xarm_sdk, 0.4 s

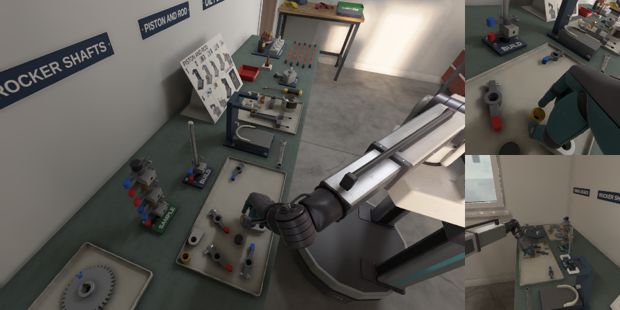R 554 441 39, 34 12 -93, 34 -94 0, 10, tips 15 26 122, 15 67 123, 7 37 86, -9 31 78, -18 32 70. Base. Camera 499 749 624, 22 -66 -72, -93 -36 4
arm.set_servo_cartesian([553.6, 441.2, 38.9, 180.0, -21.1, 19.9])
arm.set_gripper_position(96)
arm.move_thumb(15.3, 26.4, 121.8)
arm.move_index(15.1, 67.2, 122.7)
arm.move_middle(6.6, 36.6, 86.2)
arm.move_ring(-8.6, 31.4, 78.4)
arm.move_little(-18.1, 32.1, 70.1)
base.move(0.0, 0.0, 0.0)

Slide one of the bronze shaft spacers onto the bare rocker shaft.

arm.set_servo_cartesian([554.4, 439.2, 26.7, 180.0, -21.1, 19.9])
arm.set_gripper_position(0)
arm.move_thumb(15.4, 31.7, 120.3)
arm.move_index(15.4, 63.6, 121.6)
arm.move_middle(6.6, 35.6, 85.2)
arm.move_ring(-8.6, 30.4, 76.4)
arm.move_little(-17.9, 32.2, 69.9)
base.move(0.0, -0.1, 0.0)
